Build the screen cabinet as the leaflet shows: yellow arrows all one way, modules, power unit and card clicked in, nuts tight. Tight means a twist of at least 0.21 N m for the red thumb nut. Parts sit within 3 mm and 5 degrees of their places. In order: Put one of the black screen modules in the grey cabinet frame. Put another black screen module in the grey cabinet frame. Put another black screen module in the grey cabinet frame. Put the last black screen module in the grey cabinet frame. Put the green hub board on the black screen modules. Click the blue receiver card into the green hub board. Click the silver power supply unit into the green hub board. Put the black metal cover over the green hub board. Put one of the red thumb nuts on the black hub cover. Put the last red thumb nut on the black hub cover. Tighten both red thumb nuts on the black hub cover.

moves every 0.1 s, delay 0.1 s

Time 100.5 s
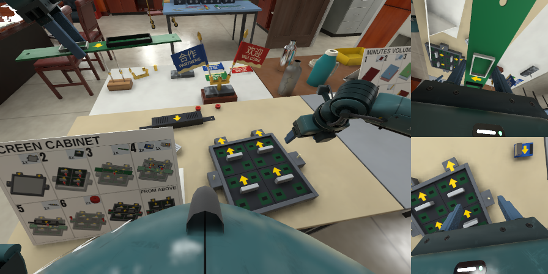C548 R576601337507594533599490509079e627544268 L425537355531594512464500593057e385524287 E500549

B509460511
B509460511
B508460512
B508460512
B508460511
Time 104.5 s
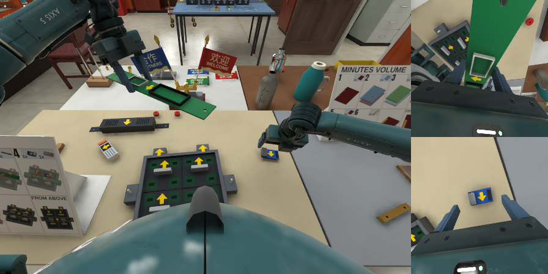C548 R561619342506595532599500483095e618555280 L453564358526594480558501581057e405532304 E500549

L524525489500536499500e521501509
L521523484500537500500e518503508
R500499500 L520521480500537499500e513500505
L518521476500536499500e510500504
Re501500500 L517519474500536500500e509499503
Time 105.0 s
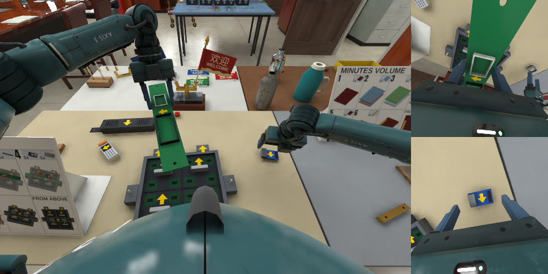C548 R562620343506595532599500483095e618555281 L466578351508595469597500525057e415533309 E500549

L517517474500536500500e509497503
L516518473499536499500e509499503
L517520472499536499500
L517520472499536500500
L519520472499536500500
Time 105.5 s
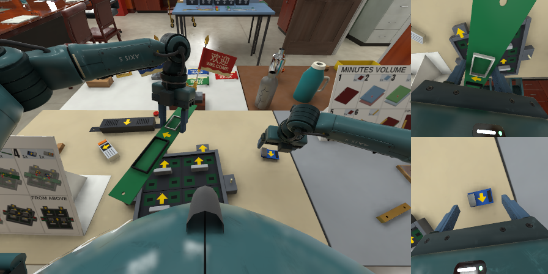C548 R562620342506595532599500483095e618555281 L475588337487595471591500458057e420533311 E500549

L519521471499535500500
L521522469499535500500
L522523468499535500500
L523525468499533499500
L522526471500529499500
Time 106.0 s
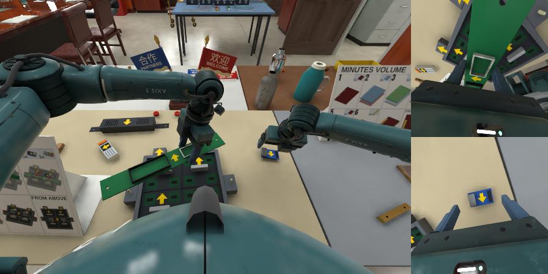C548 R561620342506595532599500483095e618555281 L486600321471595486544500410057e429538313 E500549

L516525478500520500500
L509523486500512500500
L504519494
L501514498
L500510500
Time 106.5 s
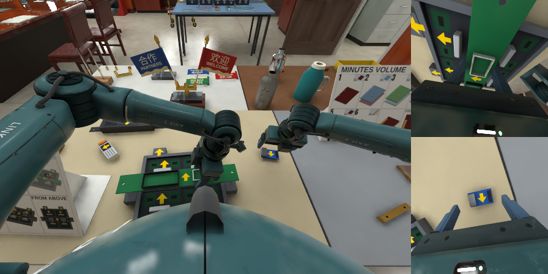C548 R561620342506595532599500483095e618555281 L493613311469595496512500401057e437544313 E500549

L500508500500500501500
L500506500
L500503500
L500501500
hold
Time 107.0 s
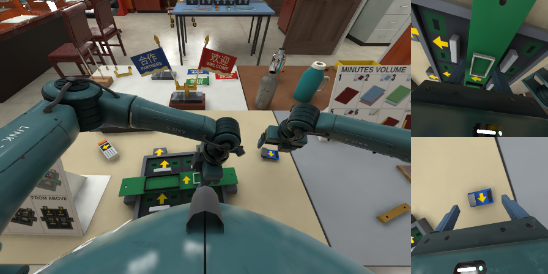C548 R561620342505595532599500483095e618555281 L493618311468595496512500401057e438547313 E500549

L500500500
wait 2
L501502498
L502504497501500501500
L501503497
L500502499
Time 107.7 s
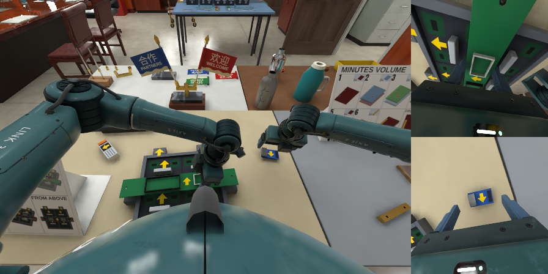C548 R561620342506595532599500483095e618555281 L494619310468595496513500401057e439547313 E500549

L500502500
hold
L500501500
hold
hold
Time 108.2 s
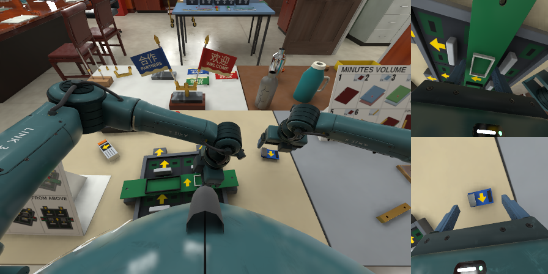C548 R561620342506595532599500483095e618555281 L494620310468595497512501401057e439548313 E500549

hold
L500500500
L500501500501501500500
L500502500
L500503500
L500503500
L500503500
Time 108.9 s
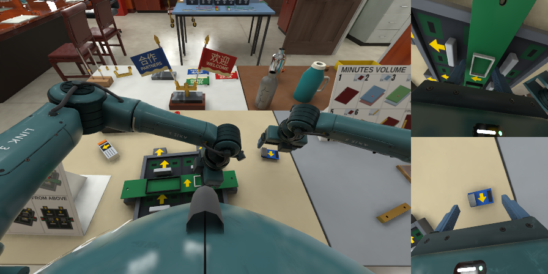C548 R561620342506595532599500483095e618555281 L494621310468595498512502401058e439548313 E500549

L500503500
L500503500
L500504500
L500505500
L500505500
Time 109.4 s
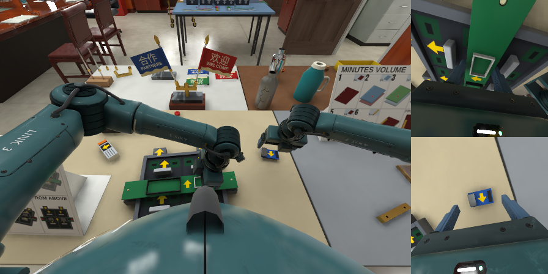C548 R561620342506595532599500483095e618555281 L494623310468595498512502401057e439549313 E500549

L500505500
L500506500
L500506500
L500505500
L500503500
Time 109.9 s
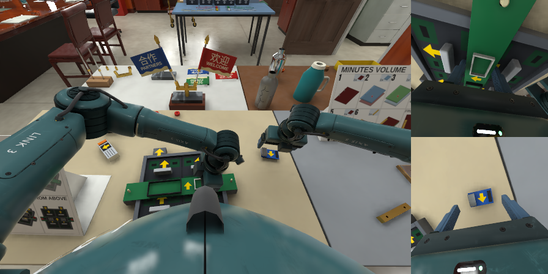C548 R561620342506595532599500483095e618555281 L494626310468595498512502401057e440551313 E500549

L500502500
hold
hold
L500500500
hold
hold
L500500500500500500500
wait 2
R501510500500500500489 L500500500500500500520
R502521501
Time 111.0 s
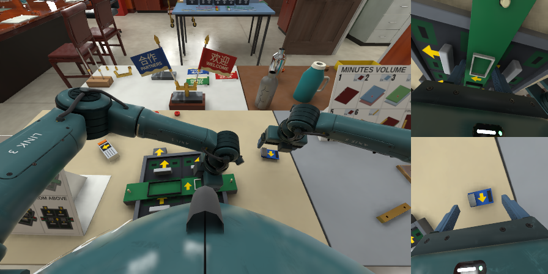C548 R561620342505595532599500483095e618555281 L494627310468595498512501401057e440551313 E500549

R501527503
R501526506
R501521506
R501514505500501500500
R500507502
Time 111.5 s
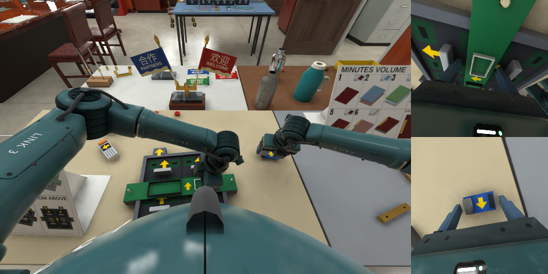C548 R562632344506595532599500483084e616560281 L494627310468595497512501401077e440551313 E500549

hold
hold
R500499500500500500460
R500500500500500500460
R500500500500500500460
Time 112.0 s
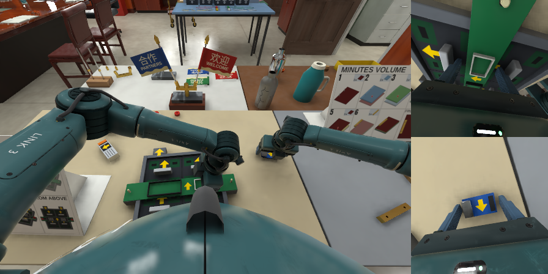C548 R562634345506595531598500482079e615561282 L494627310468595498512501401077e440551313 E500549

R500500500500500500460
R500500500500500500460
R500500500500500500490
R500500500500500500490
R500500500500500500490
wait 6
R501499501
hold
hold
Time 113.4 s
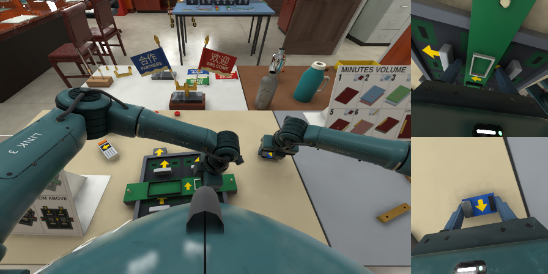C548 R563634345506595532598500483067e615561282 L494627310468595498512501401077e440551313 E500549

hold
R500488499 L501485501
R499475499500498500500 L500470503501500500500
R495464497500491500500 L491459508503500499500
R489460495500483500500 L481456513504500498500
R481465492500473500500e506481499 L470458519505501497500
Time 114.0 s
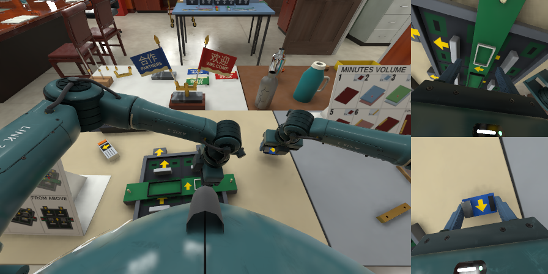C548 R562624345504595532599500488067e617557281 L493616312468595500512503401077e437545313 E500549

R474475489500466500500 L462463522507501496500
R471485487500463500500 L458467524508501496500
R470492486500463500500 L458468525508501496500
R471497486500462500500 L458468525509502496500
R472499487500462500500 L457469525510502496500
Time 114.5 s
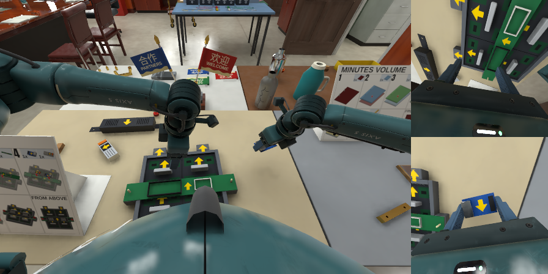C548 R549612339485595529589500546067e619551281 L473595323476596513510516402077e412531308 E500549

R473499487500462500500 L457469525510501496500
R474499487500463500500 L457468525509501496500
R475499486500463500500 L457468525509501496500
R476499486500462500500e489498514 L457468525509501496500
R477499486500462500500 L457469524509501496500
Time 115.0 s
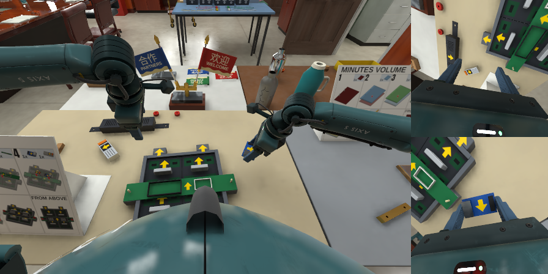C548 R534611331470595512538500593067e615552286 L450578337484594531510532406077e388525291 E500549

R477499486500463500500 L458469524509501496500
R477499485500463500500 L461471522507501497500
R478499486500462500500 L466474520505501498500
R478499487500462500500 L473479516504501498500
R478499486500463500500 L479485512503500499500
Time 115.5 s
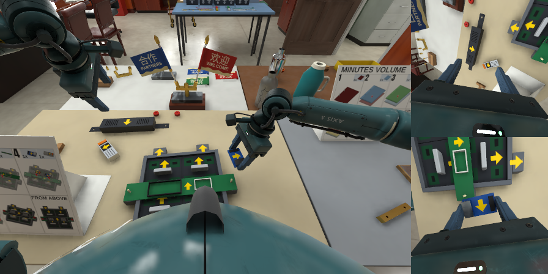C548 R522611324469595490469500595067e606552295 L428562349491590544510544411077e376525276 E500549

R478499486500463500500 L488492506502500500500
R478499486500462500500
R477499486500462500500
R476500486500463500500e464497518
R474501485500463500500
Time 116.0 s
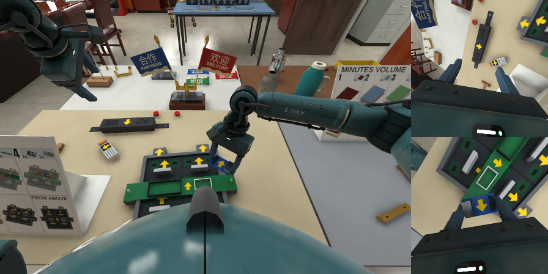C548 R510611316483594472415500552067e589553305 L422558352492588547510547412077e375525274 E500549

R473502485500464500500
R477508487500468500500
R483513491500475501500
R491515495500486501500
R497514499
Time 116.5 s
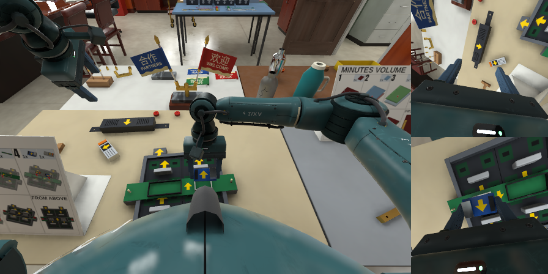C548 R498614309502594467400500494067e570554312 L422558352492588547510547412077e375525274 E500549

R500512500
R500509500500500500500
R500506500
R500503500
R500501500
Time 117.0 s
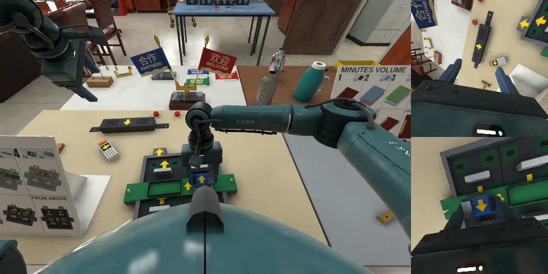C548 R497620309503594467401499489067e568557311 L422558352492588547510547412077e375525274 E500549

R500501500
hold
hold
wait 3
R500501500
R500502500501500499500
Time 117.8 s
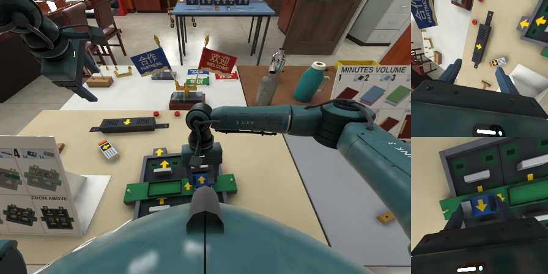C548 R497620308503594467401499489067e568557311 L422558352492588547510547412077e375525274 E500549

R500504500
R500505500
R500505500
R500504500
R500503500
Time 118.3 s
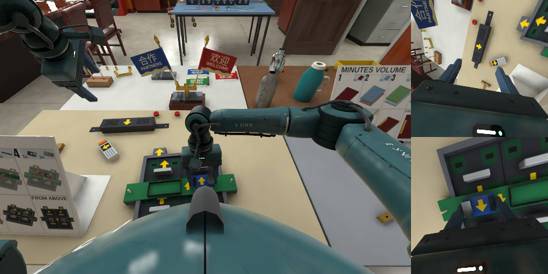C548 R497622308504595468401500489067e567558311 L422558352492588547510547412077e375525274 E500549

R500503500
R500503500
R500503500
R500503500
R500504500
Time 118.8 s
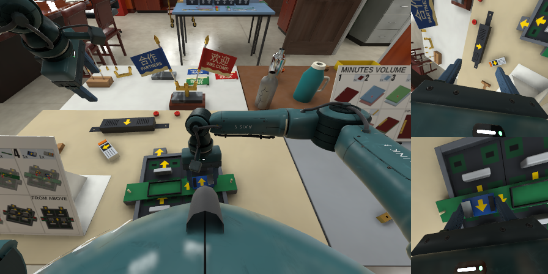C548 R497624308504595468401500489067e567559311 L422558352492588547510547412077e375525274 E500549

R500504500
R500504500
R500504500
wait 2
R500501501
R501499501500501500500
hold
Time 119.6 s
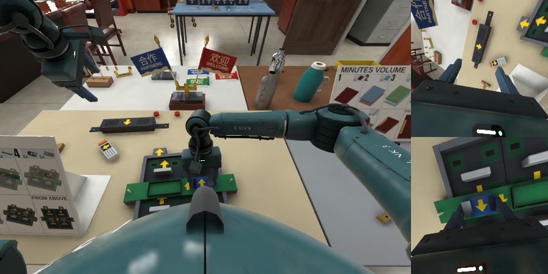C548 R497625309504594467401500489067e567559311 L422558352492588547510547412077e375525274 E500549

hold
R500499500
hold
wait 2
R500494500
R500489500
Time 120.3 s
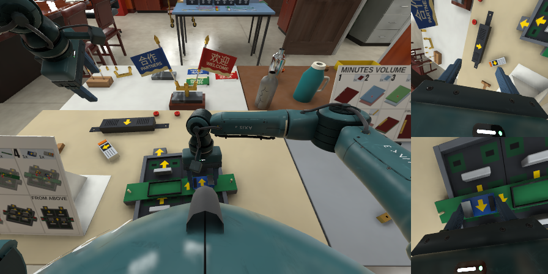C548 R497625309503594467400500490067e567559311 L422558352492588547510547412077e375525274 E500549

R500491500
hold
hold
R500500500
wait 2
R500501500
R500504500
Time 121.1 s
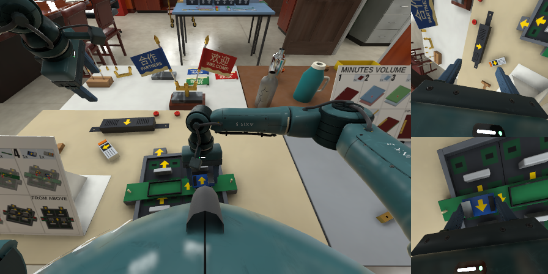C548 R497622309503594467400500490067e568558311 L422558352492588547510547412077e375525274 E500549

R500505499
R500504499
R500503500
R500503500
R500503500
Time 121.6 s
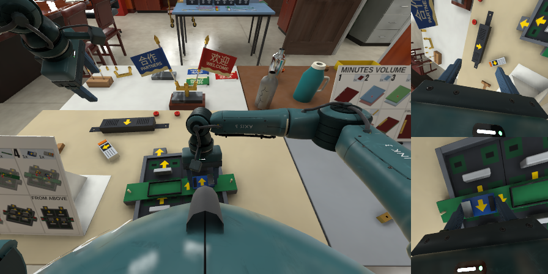C548 R497624308503594467400500490067e568559311 L422558352492588547510547412077e375525274 E500549

R500504500
R500504500
R500505500
R500505500
R500504500
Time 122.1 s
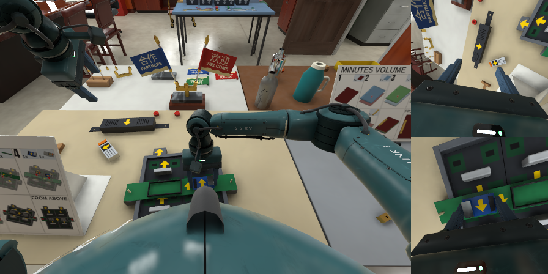C548 R497625309503594467400500490067e567560311 L422558352492588547510547412077e375525274 E500549

hold
hold
R500501501
R501499501
R501498501
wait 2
R500500500500500500520 L500489500
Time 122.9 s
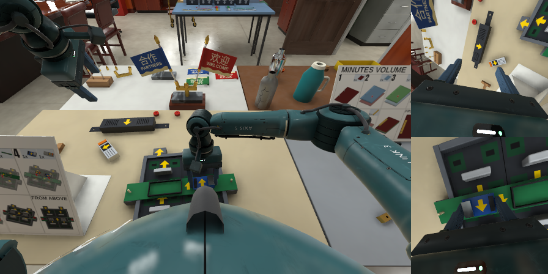C548 R497625309504594467401500490067e567559311 L422558352492588546510547412077e375525274 E500549

R500498501 L500479501e502491501
R504484504 L500473501e504487502
R510469507501502500500 L500472500
R527465513505511497500 L500475500
R544468517509520494500 L500480500
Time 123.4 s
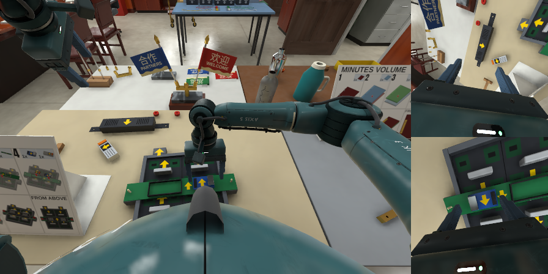C548 R500616311503595469400501493087e570556311 L422546352493588547510547412077e376520274 E500549

R555475520513528492500 L500489500
R558482520515532492500 L500496500
R558486519516534494500
R556486519517535496500
R555486519517535498500
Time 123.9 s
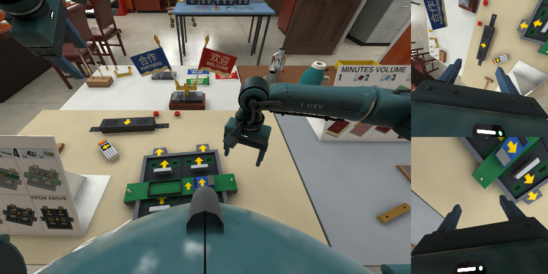C548 R530605322504600493413507549087e596544303 L422542352492588547510547412077e377519275 E500549

R554485519517535499500
R556485518517535502500e541489459
R557485519517534504500
R555485518516531505500
R551486516513526505500
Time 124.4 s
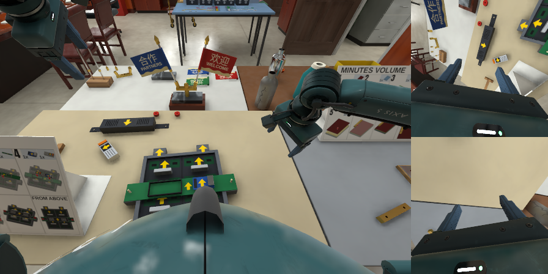C548 R560597332506597522460482590087e619539283 L422542352492588547510547412077e377519275 E500549

R542489513509519504500
R531492510507512503500
R517495506504506502500
hold
hold
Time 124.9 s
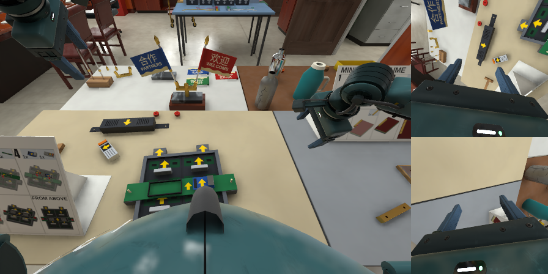C548 R577592338506594533486468594087e628538268 L422542352492588547510547412077e377519275 E500549

hold
hold
R500501500
R500505500e500504501 L500505500e500505500
R500513500e500512500 L500513500e500513500
R500521500e500518500 L500521500e500520500
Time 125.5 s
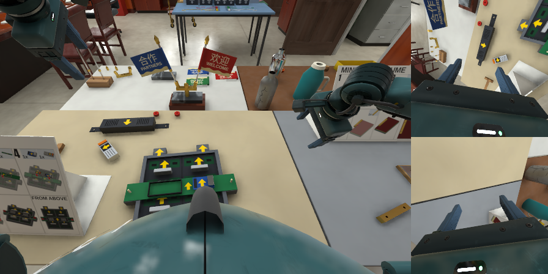C548 R576593338507594533486468594087e628538268 L422542352492588547510547412077e377519275 E500549

R500526500e500522500 L500525500e499523499
R500525500e500523500 L500525500e499523499
R500522500e500522500 L500522500e500522500
R500517500e500520500 L500518500e501520500
R500510500e500515500 L500511500e501515501
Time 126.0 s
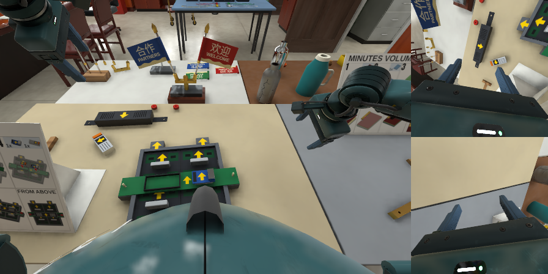C548 R576594338507594533486468594087e628538268 L422543352492588547510547412077e377519275 E500549

hold
hold
L500500500
hold
hold
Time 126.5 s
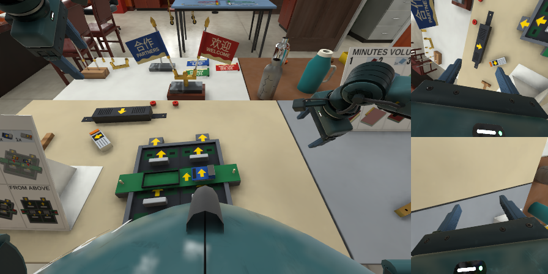C548 R576592338507594533486468594087e628538268 L422542352492588547510547412077e377519275 E500549

B499502504
B498507514
B496515528
B493523542
B491528552
B490531558
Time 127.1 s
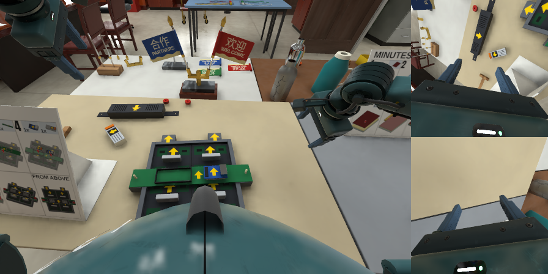C548 R576592338506594533486468594087e627538268 L422542352492588546510547412077e377519275 E500549

B489531559
B490529555
B492524546
B494518535
B497511521
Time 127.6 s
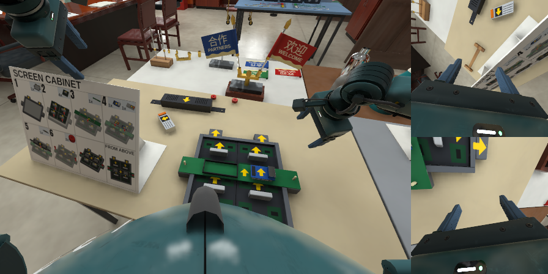C548 R577592338507594533486468594087e628538268 L422542352493588547510547412077e377519275 E500549

B499505510
R501501500 B502506513
B503513529
B505522547
B505528559
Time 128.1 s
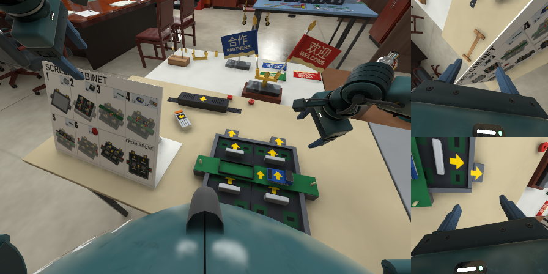C548 R576593338506594533486468594087e627538268 L422542352492588547510547412077e376519275 E500549

B506531564
B506531564
B505528558
B504523547
B503515532
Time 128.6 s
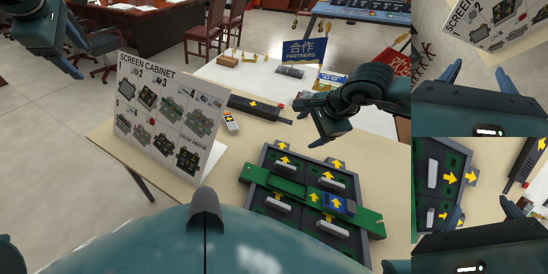C548 R577592337507594533486468594087e628538268 L422542352493588546510547412077e377519275 E500549

B501506514
hold
hold
hold
hold
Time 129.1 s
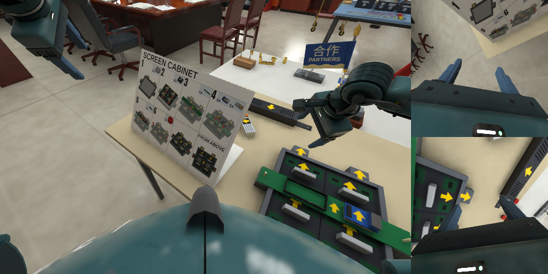C548 R576592338507594533486468594087e627538268 L422542352492588547510547412077e377519275 E500549

hold
hold
R491498511497491497500
R483496523495481495500
R478496530493473493500
